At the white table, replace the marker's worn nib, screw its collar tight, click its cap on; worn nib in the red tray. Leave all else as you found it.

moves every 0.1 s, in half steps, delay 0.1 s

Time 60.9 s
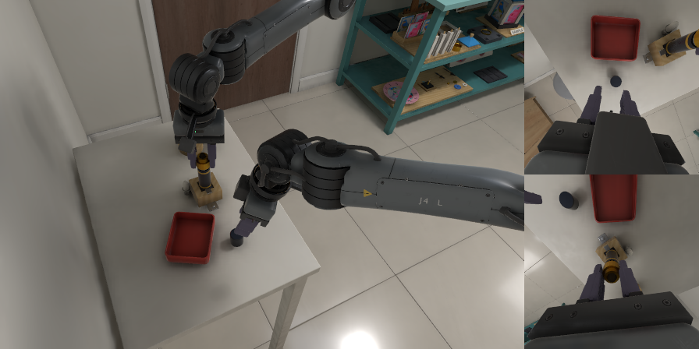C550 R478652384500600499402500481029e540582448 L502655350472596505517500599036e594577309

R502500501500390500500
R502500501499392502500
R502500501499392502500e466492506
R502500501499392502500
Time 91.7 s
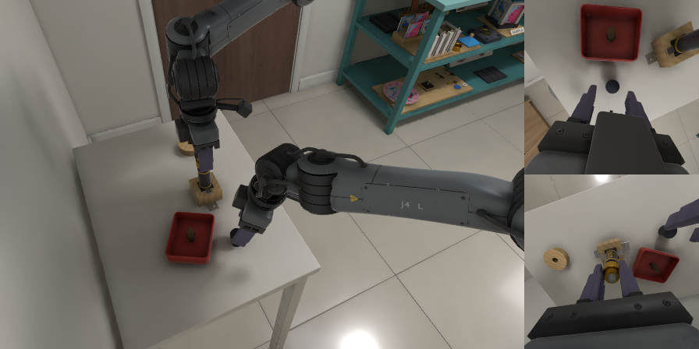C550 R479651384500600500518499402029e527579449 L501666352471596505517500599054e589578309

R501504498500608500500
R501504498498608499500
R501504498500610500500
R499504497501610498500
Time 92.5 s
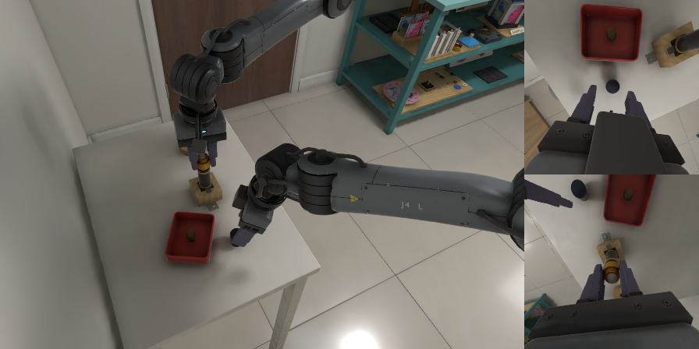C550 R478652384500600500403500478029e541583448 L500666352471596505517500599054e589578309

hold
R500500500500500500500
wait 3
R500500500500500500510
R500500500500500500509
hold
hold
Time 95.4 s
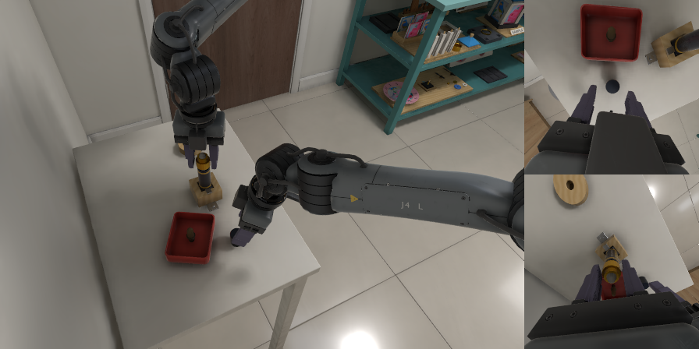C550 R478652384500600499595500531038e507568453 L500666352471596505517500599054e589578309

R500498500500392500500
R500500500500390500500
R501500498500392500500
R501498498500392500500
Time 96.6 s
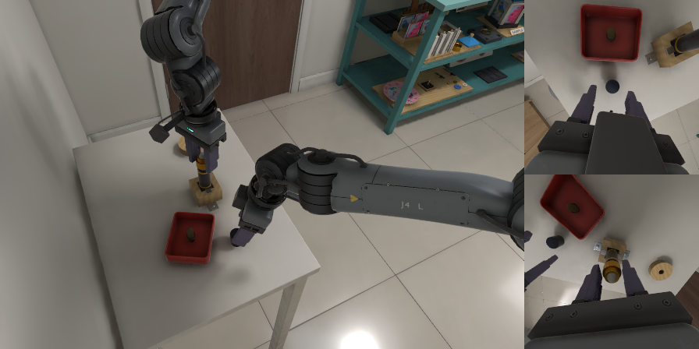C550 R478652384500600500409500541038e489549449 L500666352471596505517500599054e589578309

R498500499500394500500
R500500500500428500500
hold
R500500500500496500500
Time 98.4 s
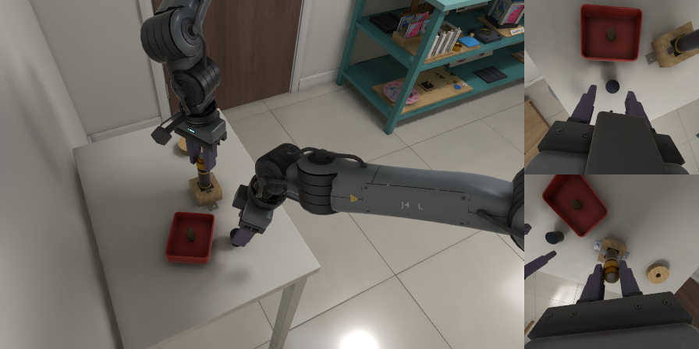C550 R478652384500600500428500569029e491552451 L501666352471596505517500599054e589578309

R500500500501608498500
R500500500499608497500
R500500500498608499500
R501500498498610499500
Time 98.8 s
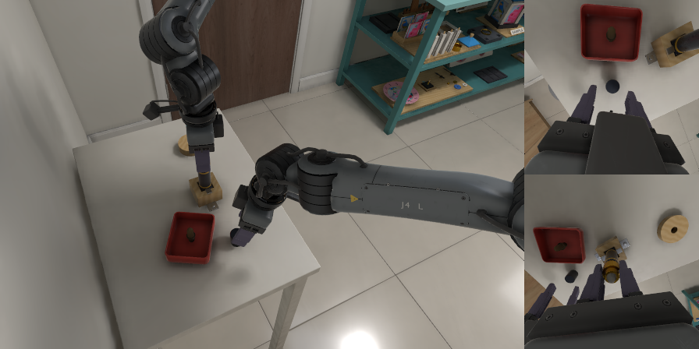C550 R478652384500600500513500599029e496559452 L501666352471596505517500599054e589578309

R501500498498610499500
R501500498498608499500
R501500498498608499500e536532504
R501500498498610499500
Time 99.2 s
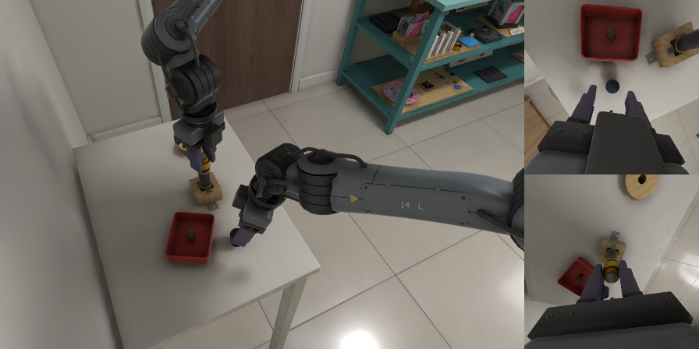C550 R478652384500600500576500565029e503565453 L500666352471596505517500599054e589578309

R501500498498610499500
R501500498498608499500
R501500498498608499500
R501500498498608499500
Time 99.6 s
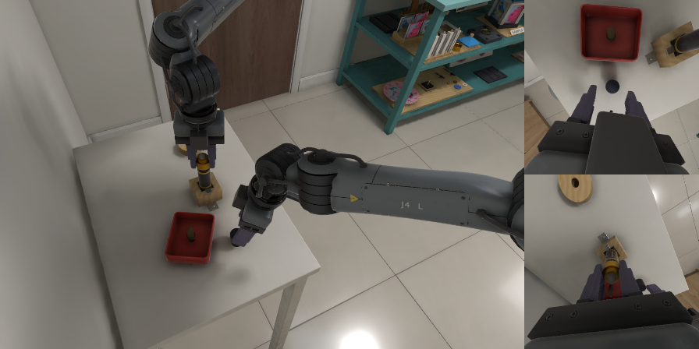C550 R478652384499600500597501476029e512571452 L501666352471596505517500599054e589578309

R501500498498608499500
R501500498498608499500
R501500498498608499500
R501500498498608499500
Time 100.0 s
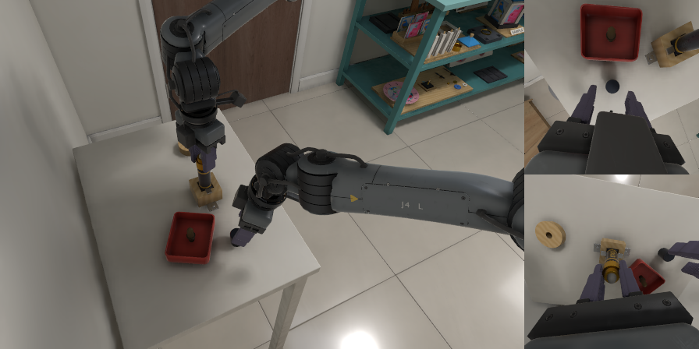C550 R478652384499600500556501417029e523577450 L501666352471596505517500599054e589578309

R499500497498608499500
R498500499496608498500
R500500500496608500500
R498500499497610501500
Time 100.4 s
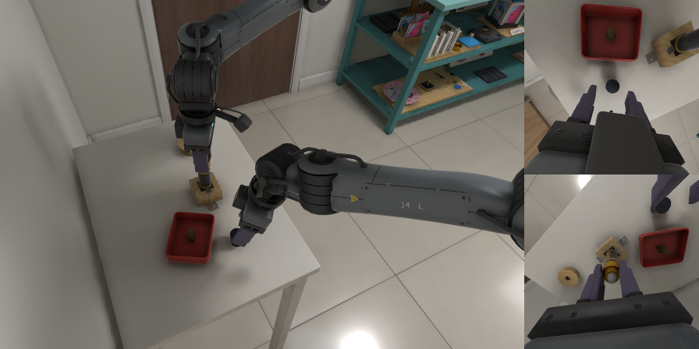C550 R478652384500600500476500403029e533581449 L501666352471596505517500599054e589578309

R498500499498608499500
R500502500497608501500
R500502500499608502500
R500502500500600500500
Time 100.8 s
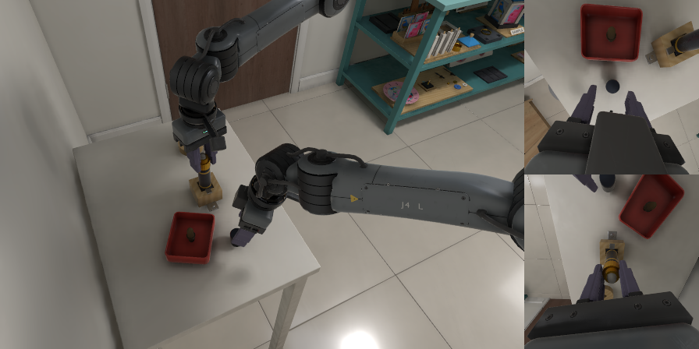C550 R478652384500600500412500453029e540582448 L501666352471596505517500599054e589578309

R500500500499562502500
hold
R500500500500502500500
hold
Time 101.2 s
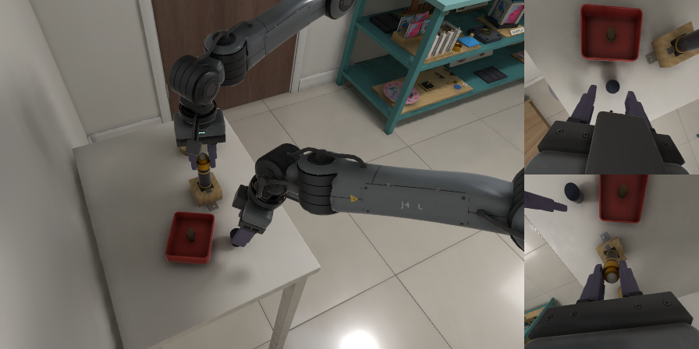C550 R478652384500600500402500479029e541583447 L500666352471596505517500599054e589578309

R500500500500498500510
R500500500500498500509
hold
hold
R500500500500494500500
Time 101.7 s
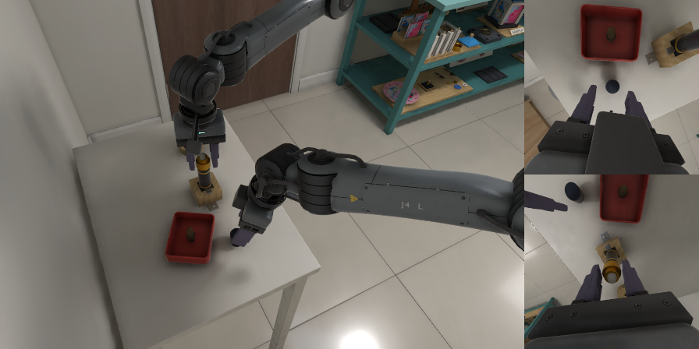C550 R478652384500600500402500479038e541583447 L501666352471596505517500599054e589578309

R500500500499456502500
R500500500499418502500e481498509
R497500501500400500500
R497500501500398500500
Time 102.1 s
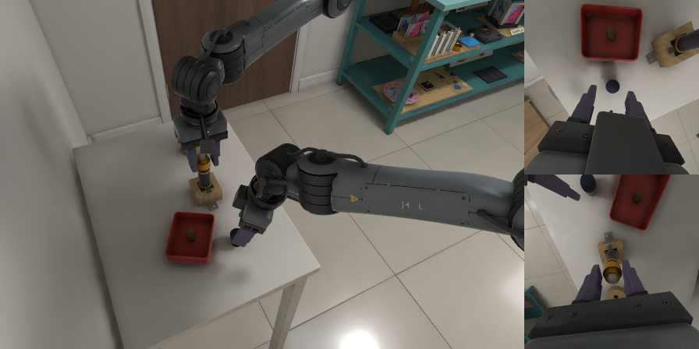C550 R478652384499600500420499440038e538582449 L501666352471596505517500599054e589578309

R500500500500398500500
R502500501500398500500
R500500500500398500500e460488501
R500500500501398498500
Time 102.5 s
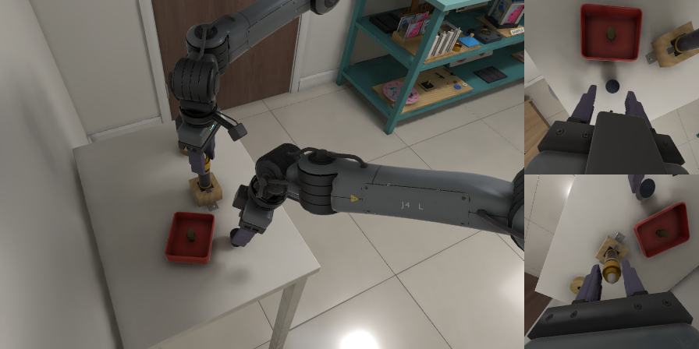C550 R478652384499600499486499401038e531580450 L501666352471596505517500599054e589578309

R498500499501400498500
R501500498500400500500
R500500500500400500500
R499500502500398500500
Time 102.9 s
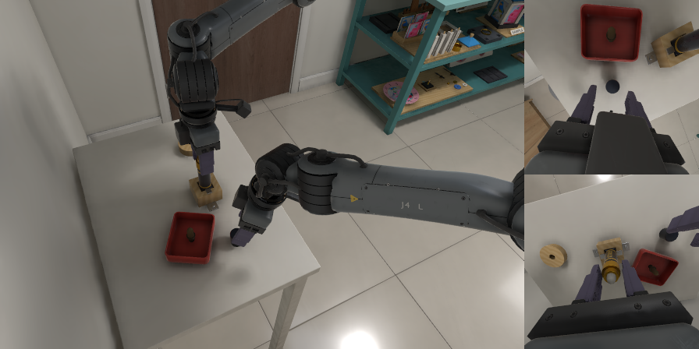C550 R478652384500600499560500420038e521576451 L501666352471596505517500599054e589578309

R499500502500398500500
R500500500500400500500
R501500498500400500500
R500500500500398500500
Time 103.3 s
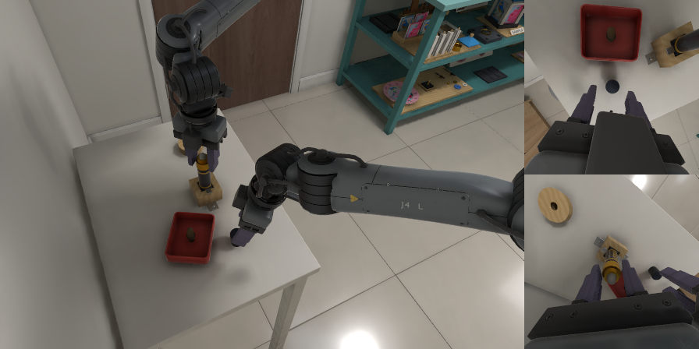C550 R478653384500600499600500496038e511571452 L500666352471596505517500599054e589578309

R500498500500398500500
R500498500500398500500
R500500500500400500500
R500500500500400500500
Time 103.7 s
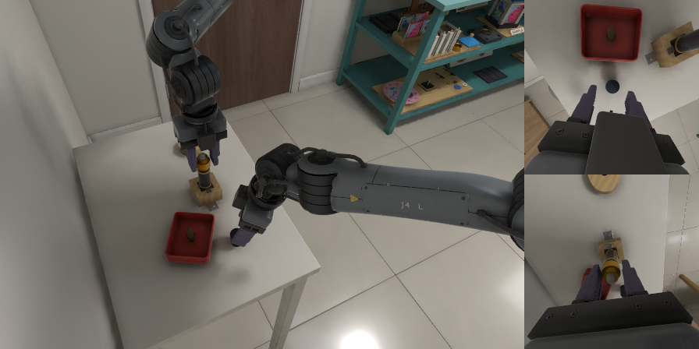C550 R478652384500600499580500560038e503565453 L500666352471596505517500599054e589578309

R498500499500398500500
R499500497500398500500
R501500498500398500500
R500498500500398500500
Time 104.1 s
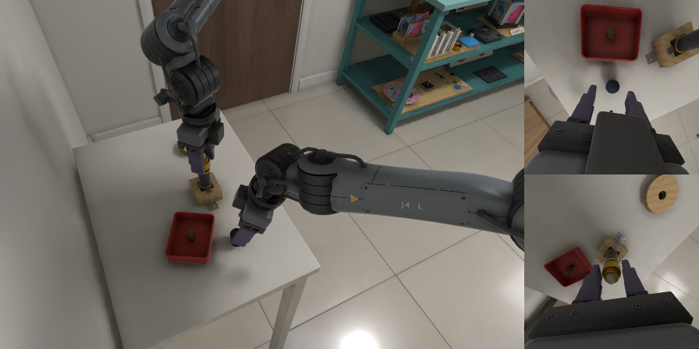C550 R478653384500600500514500599038e497559452 L500666352471596505517500599054e589578309

R500498500500398500500
R500500500500398500500 L498504499500500500490
R500500500500398500500 L495518502
R500500500500398500500 L489534504
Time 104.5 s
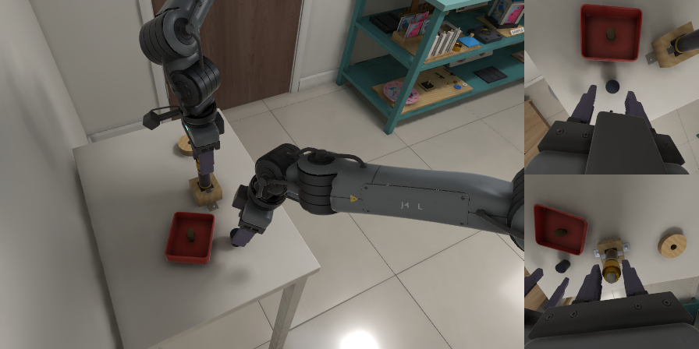C550 R478653384500600500440500580038e492553450 L500667352471596505517500599054e588578309

R500500500500398500500 L487542505
R500500500498398499500 L488540503
R500498500498398499500 L491530500
R500498500499406502500 L495518502
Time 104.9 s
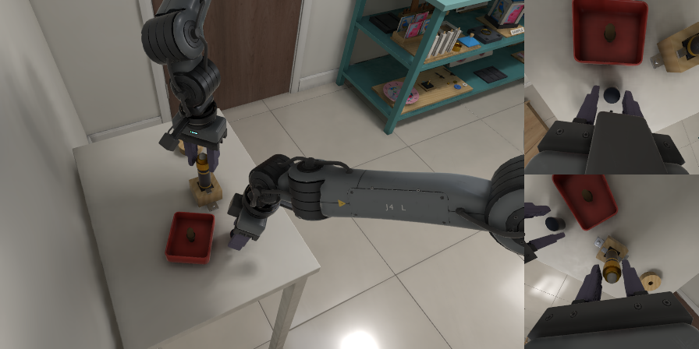C550 R478653384500600500401500514038e487546448 L497675353471596505517500599044e583580312

R501500498500442500500 L498508499
R500500500500480500500
hold
R499500502500500500462 L500500500500500500460
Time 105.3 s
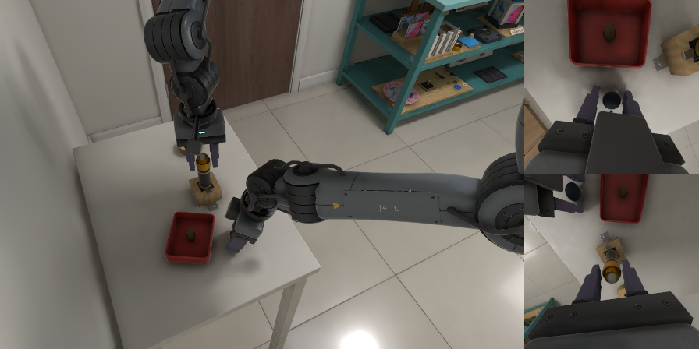C550 R478652384500600499402500478038e486544447 L497677353471596505517500599044e583581313

L500500500500500500460
L500500500500500500460
hold
hold
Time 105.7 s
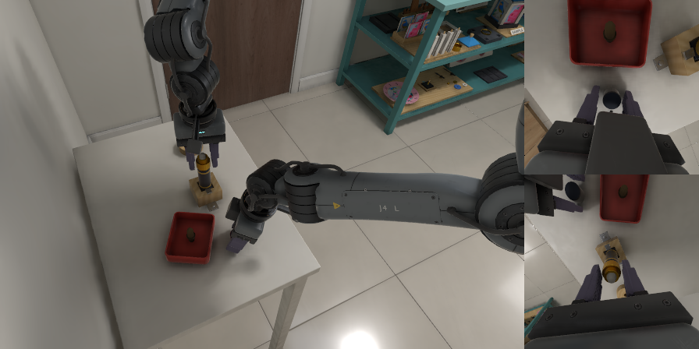C550 R478652384500600499402500478030e486544447 L497677353471596505517500599031e583581313

L500500500500500500469
hold
hold
R501500498500546500500
R501500498500590500500
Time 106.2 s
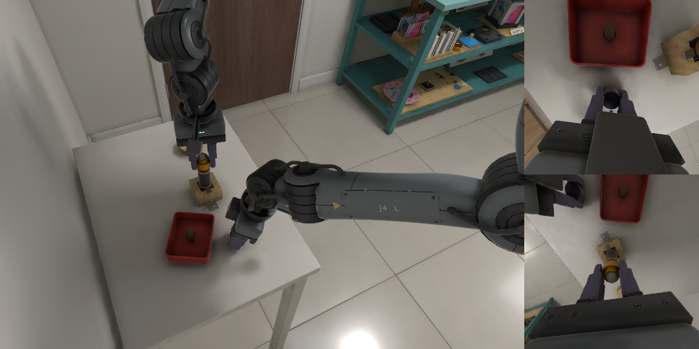C550 R478652384500600500402500482029e487545447 L497677353471596505517500599028e583581313

R501500498500604500500
R501500498500606500500
R500500500498606499500
R500500500499606497500
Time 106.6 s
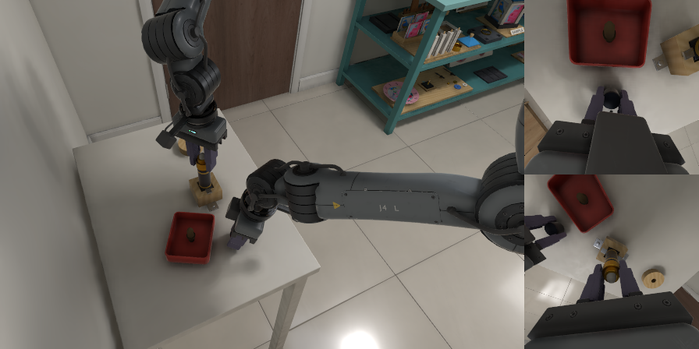C550 R478652384500600499425500566029e491552451 L497677353471596505517500599028e583581313

R501502498501606498500
R501502498500606500500
R500502500498606499500
R500502500498606499500
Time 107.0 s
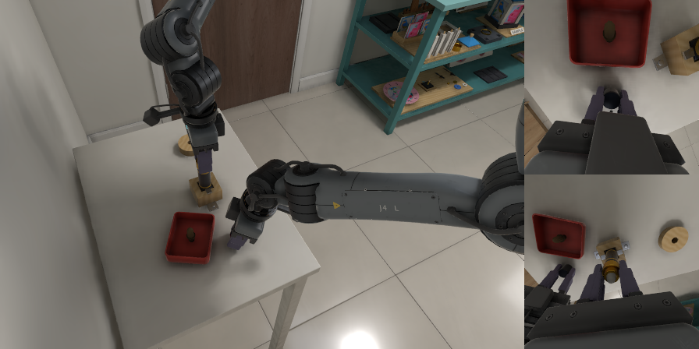C550 R478653384499600500486500599029e496558452 L497677353471596505517500599028e583581313

R500502500498606499500
R500502500498604499500
R500502500498604499500
R500502500498606499500
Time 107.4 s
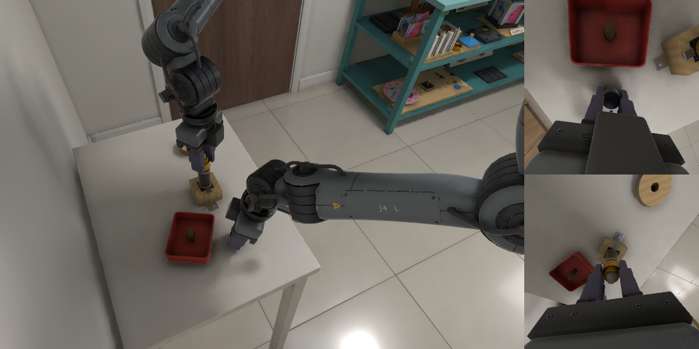C550 R478653384500600500562500578029e502564452 L497677353471596505517500599028e583581313

R500502500498606499500
R500502500498606499500
R500502500498606499500
R500502500498604499500
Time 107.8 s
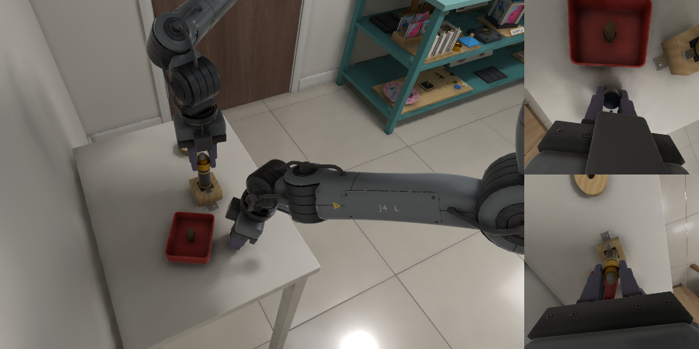C550 R478653384500600500600500508029e510570452 L497677353471596505517500599028e583581313

R500502500498604499500
R500502500498606499500
R500502500498606499500
R500502500498606499500
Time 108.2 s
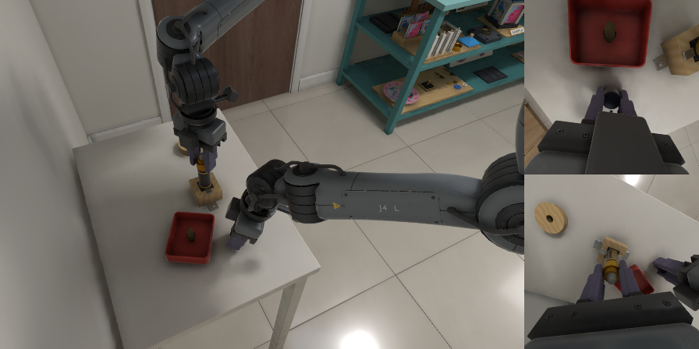C550 R478653384500600500568501427029e520576450 L497677353471596505517500599028e583581313

R500502500498606499500
R500502500498606499500
R500502500498604499500
R501502498498604499500
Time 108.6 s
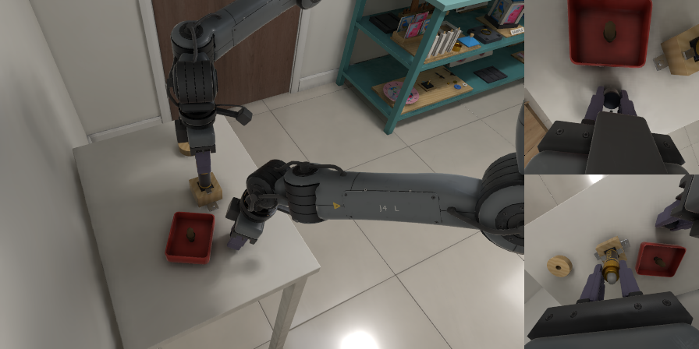C550 R478653384500600501503501400029e531580449 L497677353471596505517500599028e583581313

R501502498497606501500
R501502498497606501500
R501502498497604501500
R501502498497600501500
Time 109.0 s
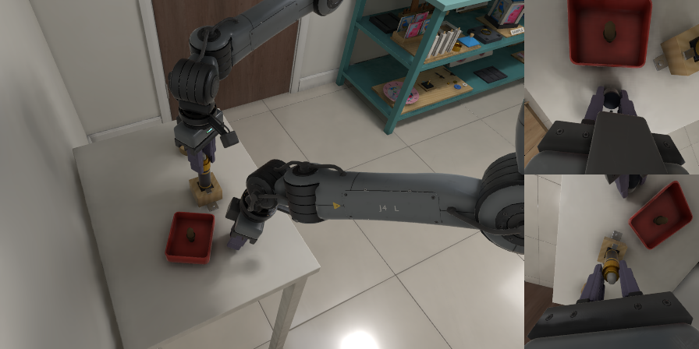C550 R478653384500600501430501429029e538582448 L497677353471596505517500599028e583581313

R501502498497576501500
R501502498497550501500
R501502498497538501500
R501502498497534501500
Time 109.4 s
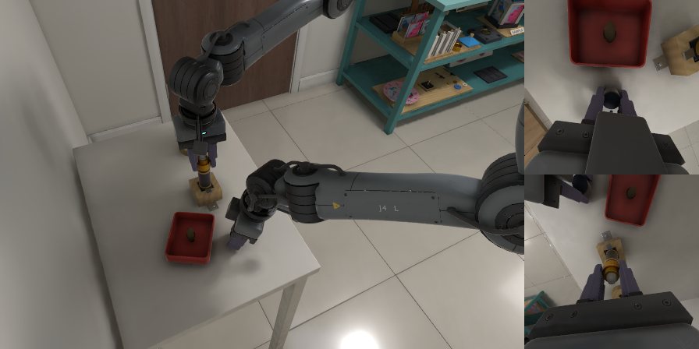C550 R478653384500600500404500474029e541583447 L497677353471596505517500599028e583581313

R501502498499534502500
R501502498499536502500
R500502500499538502500
R500500500500498500500
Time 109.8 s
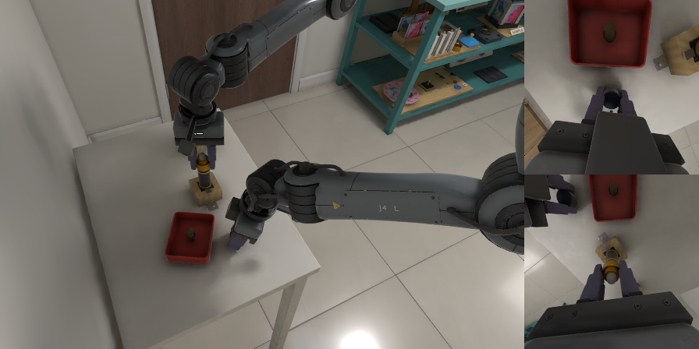C550 R478653384500600500400500499029e542583447 L497677353471596505517500599028e583581313

hold
hold
hold
hold
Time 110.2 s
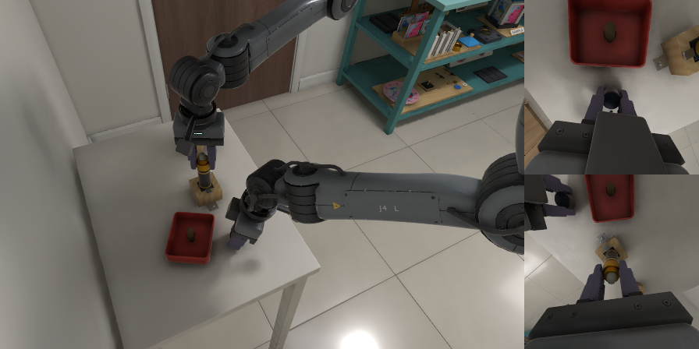C550 R478653384500600500400500497029e542583447 L497677353471596505517500599028e583581313

R502500501500496500521
hold
hold
hold
R500500500
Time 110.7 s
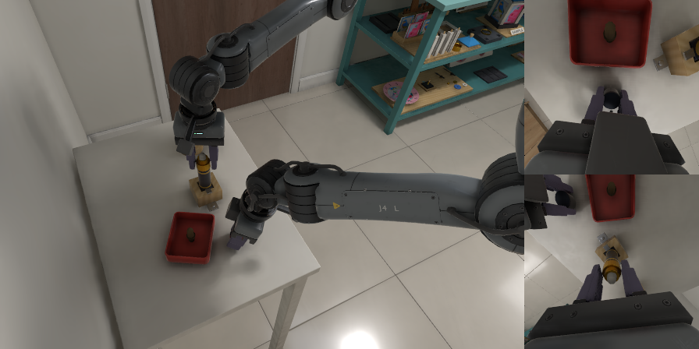C550 R479653385501600500400501496050e542583447 L497677353471596505517500599028e583581313

hold
hold
hold
R500478500
R500456500 L500496500
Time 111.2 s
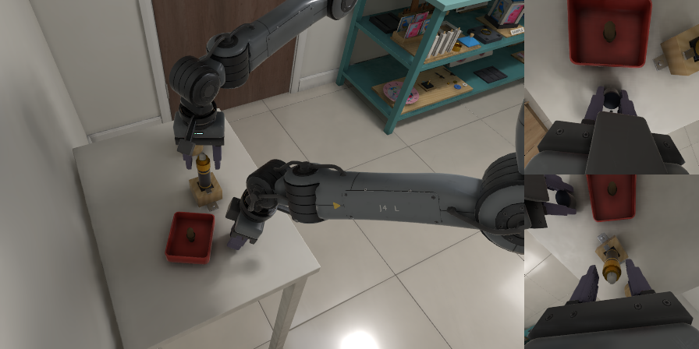C550 R478653385501600500400501495050e542583447 L497677353471596505517500599028e583581313

R500446500 L499474502
R498442504500500500540 L497446507500502500500
R494438528497504505540 L486424520500506500500
R487438556495508511540 L473412538500508500500
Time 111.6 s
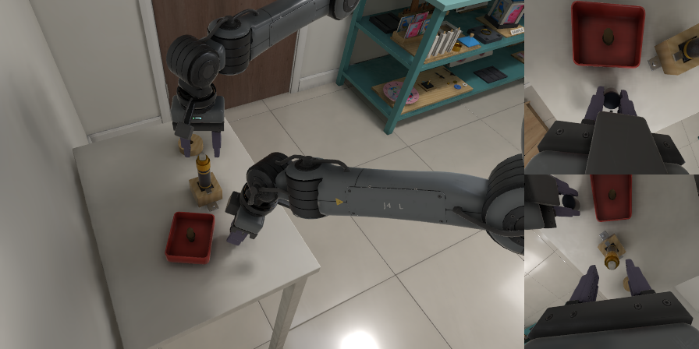C550 R478640385500600499400500495050e545584450 L497669354471596505518500598028e585580311

R483450583493512514540 L467414557500512500500
R479462596492514516540 L459420565500516500500
R479468603492514518530 L455428567501516498500
R479470601492514518500 L454430571499516497500
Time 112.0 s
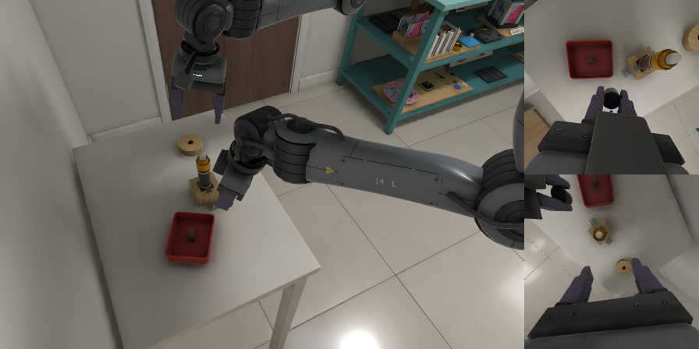C550 R474629404488599494401488505085e555585462 L489650366471595508528500596028e580583319

R482474591492512516500 L454434574500518500500
R482478576493510514500 L457444568500518500500
R488484554495508511500 L468480549500512500500
R493490534497506507500 L479516530500506500500
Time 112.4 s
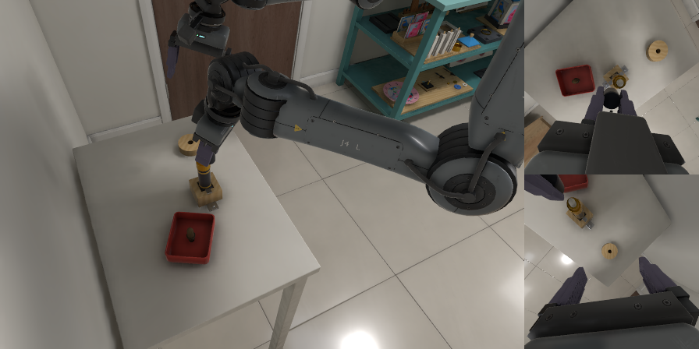C550 R470623424475596489404476515094e566585466 L479637383473596512541500591028e570585331

R496496514 L492530512500504500500
R498498504 L498526504
L500516500
hold
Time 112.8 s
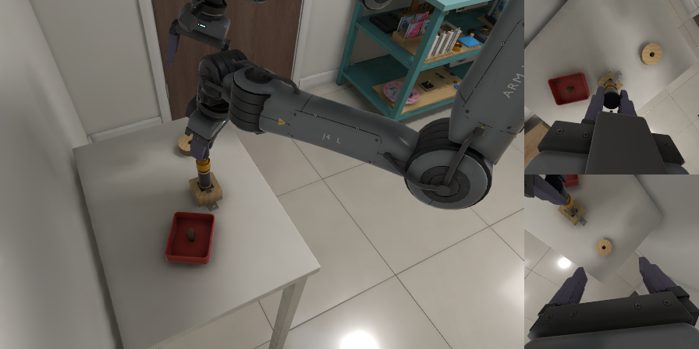C550 R470622426473596489405475516094e567585466 L477643385474596512542500591028e567585330

hold
hold
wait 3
L499508502
L499516502
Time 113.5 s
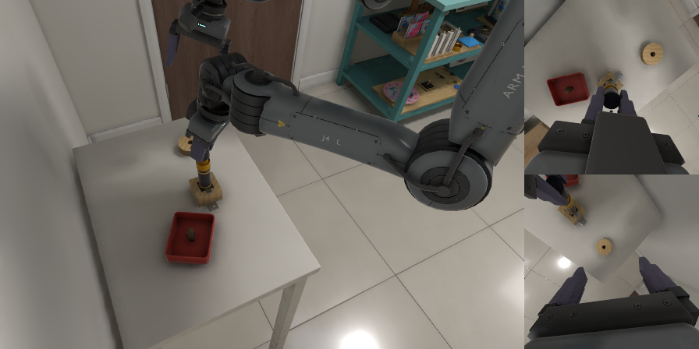C550 R470623426473596489405475516094e567585466 L477643385474596512542500591028e567585330

L498520499
L499522497
L500520500
L501520498498500499500
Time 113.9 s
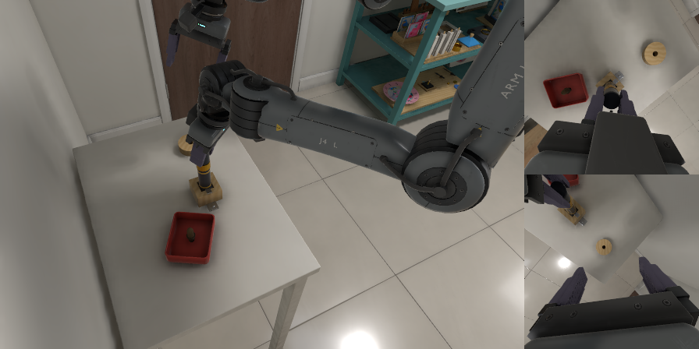C550 R470622425473596489405475516094e567585466 L477647385473596512542500591028e566584329

L501522498
hold
L501520498
hold
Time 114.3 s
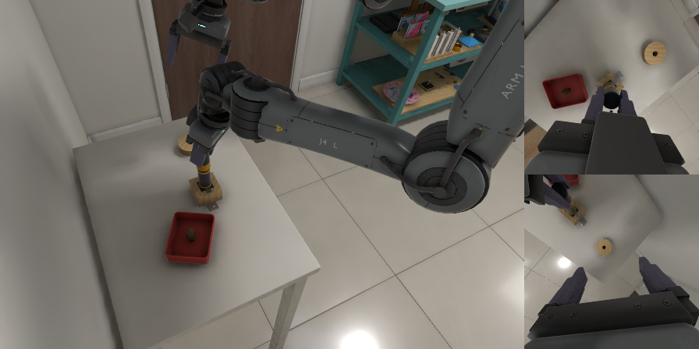C550 R470623425473596489405475516094e567585466 L477647385474596512543500590028e566584329

L501518498
L501512498
L500506500
L500500500
L500496500
R500500500
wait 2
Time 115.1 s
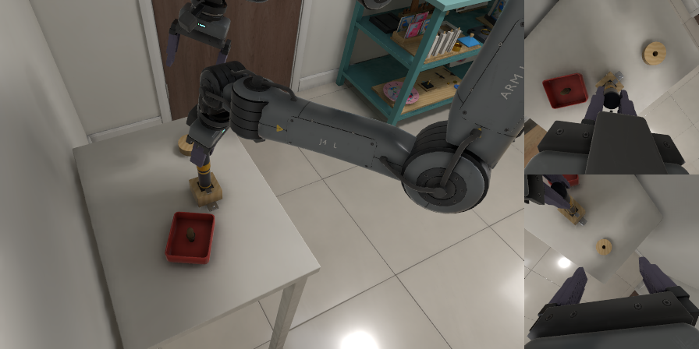C550 R470623425473596489405475516094e567585466 L477647385474596512542500591028e566585329

L500500500500500500500
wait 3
L500500500500500500522
hold
hold
